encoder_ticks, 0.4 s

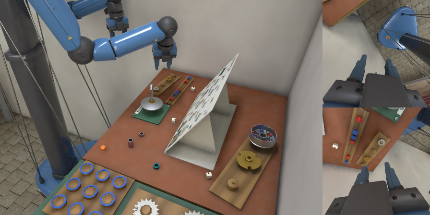R joints -21 14 92 23 -102 102, 471 26 147, -9 37 -92, -97 -25 -1, 43. L joints -12 -28 141 0 -113 -48, 251 180 175, 2 0 -100, -86 -50 -1, 49. Torso joints 840. Base. Camera 524 -982 704, -4 78 -62, 100 6 1
1808,2209,3093,2308,889,3209,43,1911,1734,3654,2047,766,1503,49,840,0,0,2048

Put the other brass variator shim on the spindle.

1733,2309,2818,2305,1058,3161,43,1911,1735,3654,2047,766,1504,49,840,0,0,2048
